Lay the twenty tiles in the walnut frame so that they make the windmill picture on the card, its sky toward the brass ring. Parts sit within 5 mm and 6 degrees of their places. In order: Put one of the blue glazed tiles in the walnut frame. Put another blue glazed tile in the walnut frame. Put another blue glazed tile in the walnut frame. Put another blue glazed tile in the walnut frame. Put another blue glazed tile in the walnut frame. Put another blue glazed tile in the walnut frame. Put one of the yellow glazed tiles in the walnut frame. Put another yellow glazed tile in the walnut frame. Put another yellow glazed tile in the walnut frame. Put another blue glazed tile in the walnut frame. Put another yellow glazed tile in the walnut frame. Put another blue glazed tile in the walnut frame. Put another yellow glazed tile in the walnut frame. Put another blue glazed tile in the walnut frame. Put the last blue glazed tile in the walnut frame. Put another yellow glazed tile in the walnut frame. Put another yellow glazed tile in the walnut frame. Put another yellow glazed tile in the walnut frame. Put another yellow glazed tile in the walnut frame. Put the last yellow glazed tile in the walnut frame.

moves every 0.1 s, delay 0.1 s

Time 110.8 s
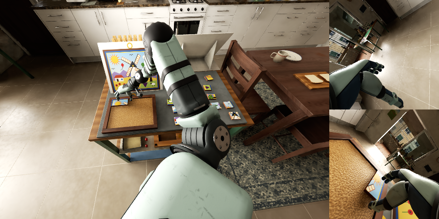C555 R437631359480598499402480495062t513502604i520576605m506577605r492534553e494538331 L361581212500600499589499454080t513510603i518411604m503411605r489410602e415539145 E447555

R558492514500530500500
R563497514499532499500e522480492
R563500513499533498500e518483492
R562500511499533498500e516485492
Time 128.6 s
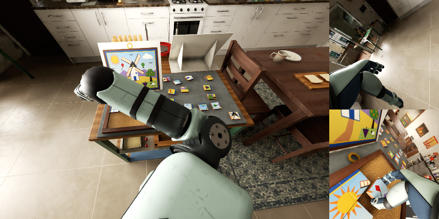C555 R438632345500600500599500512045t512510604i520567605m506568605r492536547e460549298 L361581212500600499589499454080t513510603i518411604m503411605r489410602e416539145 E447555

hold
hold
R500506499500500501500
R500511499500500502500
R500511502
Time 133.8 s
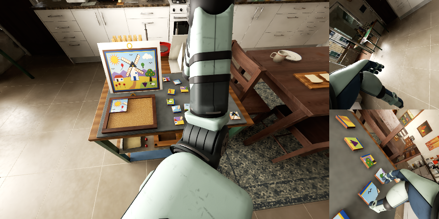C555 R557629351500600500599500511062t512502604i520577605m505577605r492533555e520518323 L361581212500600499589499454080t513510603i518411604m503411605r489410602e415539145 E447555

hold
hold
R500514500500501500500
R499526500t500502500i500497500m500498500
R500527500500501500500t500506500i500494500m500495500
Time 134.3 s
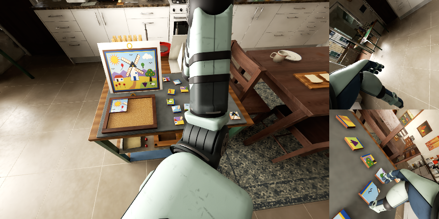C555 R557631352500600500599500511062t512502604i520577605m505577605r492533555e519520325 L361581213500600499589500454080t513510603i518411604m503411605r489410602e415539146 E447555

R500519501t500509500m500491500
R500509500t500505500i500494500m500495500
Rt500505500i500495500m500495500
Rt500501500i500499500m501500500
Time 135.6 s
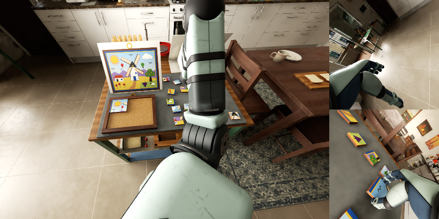C555 R555634352500600500600500510045t513510604i520568605m505568605r492534551e517522327 L361581212500600499589500454080t513510603i518411604m503411605r489410602e415539145 E447555

R447486504i500494500m500494499r500500498
R442493504500500499500
R440497504
R440500504r500501499
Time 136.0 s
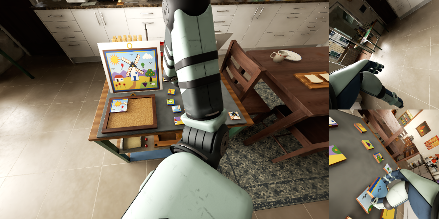C555 R534627353500600500600500510045t513510604i520568605m505568605r492534549e505518319 L361581213500600499589499454080t513510603i518411604m503411605r489410602e415539145 E447555

R440500505
R441499505500499501500
R440499505
R440499504r500501499
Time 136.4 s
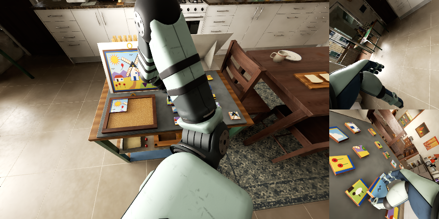C555 R508628355501600500599499511045t513510604i520568605m506568605r492534548e493521315 L361581212500600499589499454080t513510603i518411604m503411605r489410602e415539145 E447555

R440500504
R440500505
R440500505
R441500505
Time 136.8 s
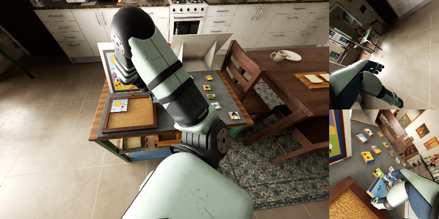C555 R482628356500600500599500511045t513510604i520568605m506568605r492535547e480528311 L361581212500600499589499454080t513510603i518411604m503411605r489410602e415539145 E447555

R443501505
R449504505
R458506504
R471508503
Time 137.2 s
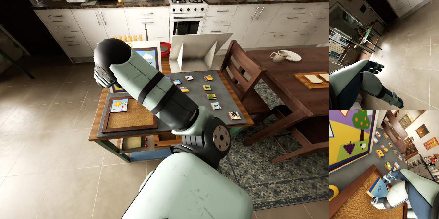C555 R458628358501600500599499512045t513510604i520568605m506568605r492535547e468540307 L361581212500600499589499454080t513510603i518411604m503411605r489410602e415539145 E447555

R482509502
R492507501
R498504501
hold
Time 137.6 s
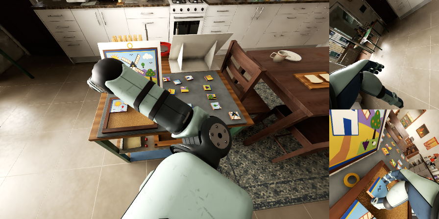C555 R448632358501600500599499512045t513510604i520568605m506568605r492535547e463549306 L361581212500600499589499454080t513510603i518411604m503411605r489410602e416539145 E447555

hold
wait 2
R502500500
R503500500
hold
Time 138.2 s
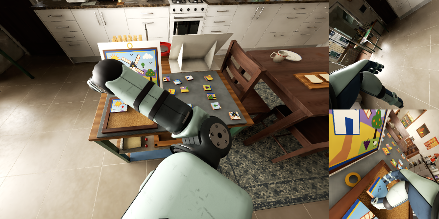C555 R448632358500600500599500512045t513510604i520568605m506568605r492535547e463549307 L361581212500600499589499454080t513510603i518411604m503411605r489410602e415539145 E447555

hold
hold
R502505500500499500500
R502511501
R502511503500499499500
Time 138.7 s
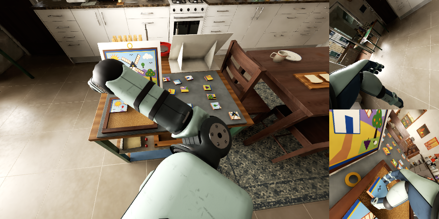C555 R448634359500600500599500513045t513510604i520568605m506568605r492535547e463549307 L361581212500600499589499454080t513510603i518411604m503411605r489410602e415539145 E447555

R501507504t501510499i500495499m499495499r500501500
R500503503t500503500i500498500m500498500r500501500
R500500502500500502500t500499500i500501500m501500500r500499500
R501497501499501509500m501501500r500499500
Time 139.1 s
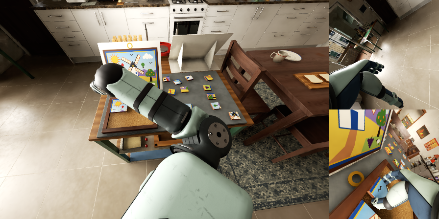C555 R448637360501600500599499514046t512510604i520569605m505569605r492536547e462553308 L361581212500600499589500454080t513510603i518411604m503411605r489410602e415539145 E447555

R501494500499501516500t501499500i500501500
R496494498499500515500t501499500i500501500m500501500
R490495497499500510500t501497500i500503500m500503500
R488498497t500496500i500504500m500504500
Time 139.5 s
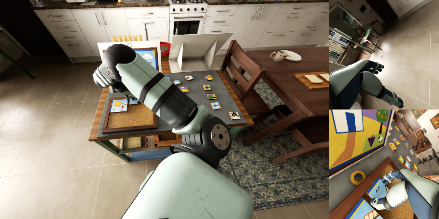C555 R446635359483599498598517513049t513508604i520570605m506570605r492535547e469544313 L361581212500600499589500454080t513510603i518411604m503411605r489410602e415539145 E447555

R490499499
hold
R500500500500500501500
hold
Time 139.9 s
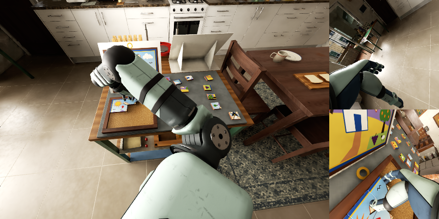C555 R443635359482598498598518512057t513505604i520575605m506575605r492535547e469544313 L361581212500600499589499454080t513510603i518411604m503411605r489410602e416539145 E447555

Ri500498500m500498500
hold
Rm499498500
R500499500
hold
R500500500
Ri500497501m500497500
hold
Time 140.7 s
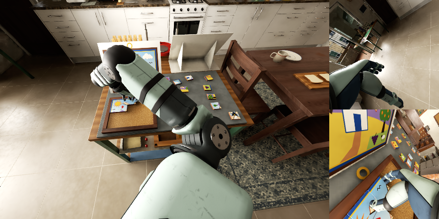C555 R443635359481598498597519512058t513505604i520575605m505575605r492535547e469544313 L361581212500600499589499454080t513510603i518411604m503411605r489410602e415539145 E447555

hold
R503497500500499500500t500497500i499500500m500500499r500499504
R508493499i500501500m500501500
R521486497500499500500r500499506
R535483493500499500500t500499500r500500505
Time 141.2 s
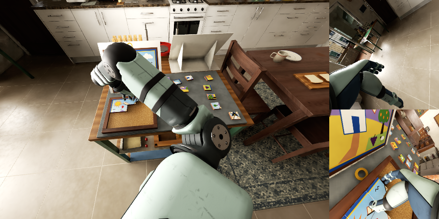C555 R445633359481598498597519513060t513502604i520575606m505575605r492534551e471543313 L361581212500600499589499454080t513510603i518411604m503411605r489410602e416539145 E447555

R548485490500498499500i500501499m500501500r500500504
R557490489500498497500
R561495489500498494500e521477497
R561499489501498491500i500501500e515483495
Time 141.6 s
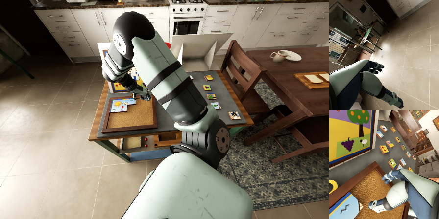C555 R465628355484599498597516515061t513502604i520576605m505576605r492534555e481529314 L361581212500600499589500454080t513510603i518411604m503411605r489410602e415539145 E447555

R561500488501498490500e512487496
R561500488501498491500
R561500488501498493500
R561500489501499495500
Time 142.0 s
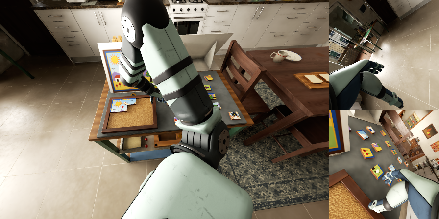C555 R491628350496600499598504518062t513502604i520577605m505576605r492534555e488522312 L361581212500600499589499454080t513510603i518411604m503411605r489410602e415539145 E447555

R553501490501499497500
R544502492500499499500
R531503494
R521502496500499500500
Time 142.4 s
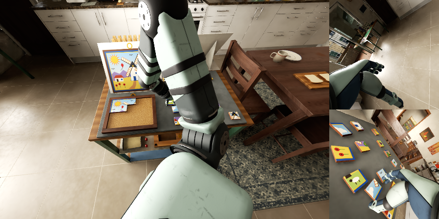C555 R511628347499600500598501519062t513502604i520577605m505576605r492534555e497518314 L361581212500600499589499454080t513510603i518411604m503411605r489410602e415539145 E447555

R511501498
R505500499
hold
R502500500
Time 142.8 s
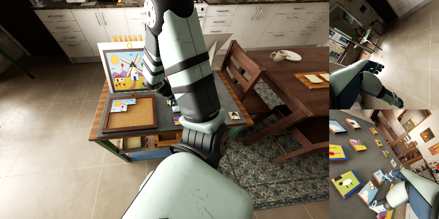C555 R515629346500600500598500520062t513502604i520577605m505576605r492534555e499518315 L361581212500600499589499454080t513510603i518411604m503411605r489410602e415539145 E447555

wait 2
R500515501500501500500
R498528502499503499500t500503500i500497500m500498500
R499528502t500506500i500494500m500495500
R499519501m500491500
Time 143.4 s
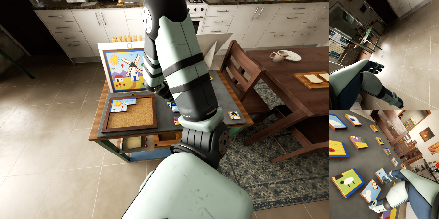C555 R515635347500600499598500518061t513502604i520576605m505576605r492534555e496522320 L361581213500600499589500454080t513510603i518411604m503411605r489410602e415539146 E447555

R501509499t500506500i500494500m500495500
Rt500505500i500495500m500495500
Rt500505500i500495500m500496500
Rt500502500i500499500m500499500
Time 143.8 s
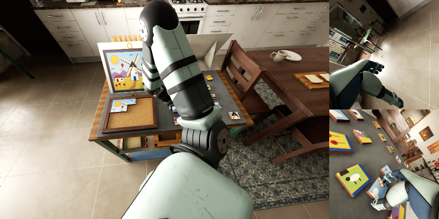C555 R515640346501600499598499518048t513508604i520569605m505569605r492534555e494527322 L361581212500600499589499454080t513510603i518411604m503411605r489410602e415539145 E447555

Rt500507500i500498500m500498500r500500499
Rt501512499i499496500m500496499r500500497
R501498500t501514499i499494500m500494499
R501491500501500501500t501514498i499492499m500493498
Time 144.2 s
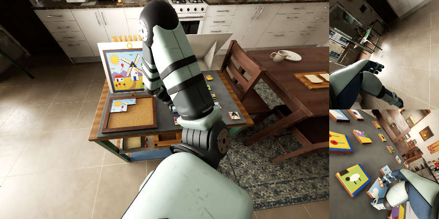C555 R515640346501600499598500518046t513510604i520569605m505569605r492534554e494527322 L361581212500600499589499454080t513510603i518411604m503411605r489410602e415539145 E447555

R499483501502498501500m500492498r500500498
R491478506501489501500r500500498
R482477511500479500500m500493499r500500498
R474481515500471500500
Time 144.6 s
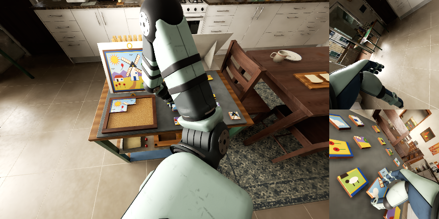C555 R513634348499600501597500524045t513510604i520568605m505568605r492534551e496522318 L361581212500600499589499454080t513510603i518411604m503411605r489410602e415539145 E447555

R471486517500466500500r500500498
R470492517500464500500
R471497516500464500500
R471499515500463501500r500501498
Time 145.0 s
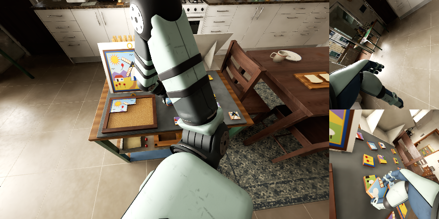C555 R501628354500600500576500565045t513510604i520568605m505568605r492534549e493518310 L361581212500600499589499454080t513510603i518411604m503411605r489410602e415539145 E447555

R473500513500464501500
R475500511500464500500
R475500510500464500500
R476500509500464501500t500514499r499501499
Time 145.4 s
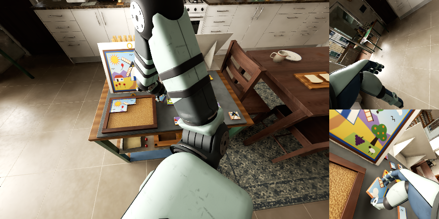C555 R489628360500600500533500594045t513510604i520568605m505568605r492535547e495517310 L361581212500600499589499454080t513510603i518411604m503411605r489410602e415539145 E447555

R477500507500464501500
R479500506500463501500
R479499505500463501500
R480499503500464500500
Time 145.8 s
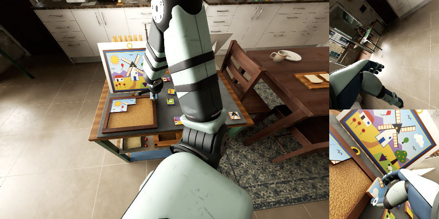C555 R479628363500600499481501598045t512510605i520568605m505568605r491536547e505516316 L361581212500600499589499454080t513510603i518411604m503411605r489410602e415539145 E447555

R481500502500463500500
R482499500500463501500
R483499499500463501500
R485499498500464500500
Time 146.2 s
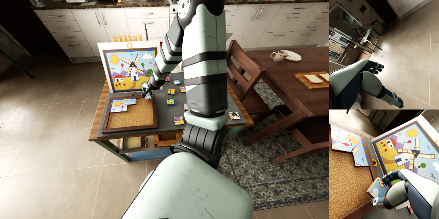C555 R471628364500600499434500575045t512510605i520568605m505568605r491536547e517519324 L361581212500600499589499454080t513510603i518411604m503411605r489410602e415539145 E447555

R486500497500464500500
R487501495500464501500
R488502494500464501500
R490503494500468501500
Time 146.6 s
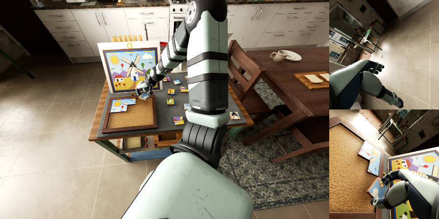C555 R464628363500600499405501531045t512510605i520568605m505568605r491536547e521524330 L361581212500600499589499454080t513510603i518411604m503411605r489410602e415539145 E447555

R492505494500474500500
R495507495500481500500
R497508496500488500500
R499506497500494501500
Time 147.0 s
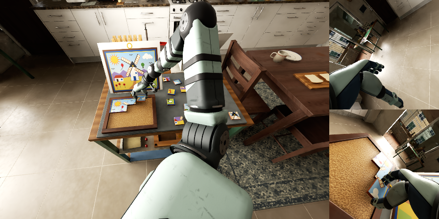C555 R461631361501600499400501492045t512510605i520568605m505568605r491536547e518529334 L361581212500600499589499454080t513510603i518411604m503411605r489410602e415539145 E447555

R500503499
hold
hold
R501500499
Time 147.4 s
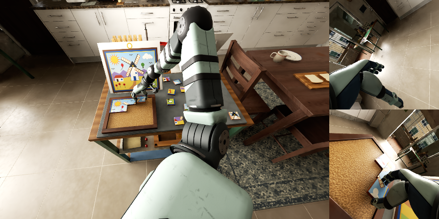C555 R460632360500600499401500487045t512510605i520568605m505568605r491536547e517531335 L361581212500600499589499454080t513510603i518411604m503411605r489410602e415539145 E447555

hold
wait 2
R503505499502501499500
R504510500503501499500t502514498i500494500
R503511502
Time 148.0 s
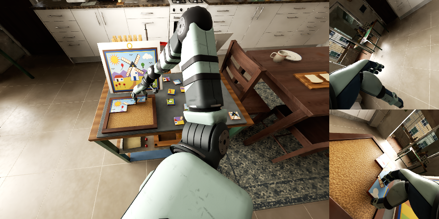C555 R460633360501600500401501487045t512510605i520568605m505568605r491536547e517531335 L361581212500600499589499454080t513510603i518411604m503411605r489410602e415539145 E447555

R501507504t501511499i500495500m499495499
R500503503t500503500i500498500m500498500
R500500501500500501500t499499500i499500500m501500500
R501497500499501508500t499499500m500501500
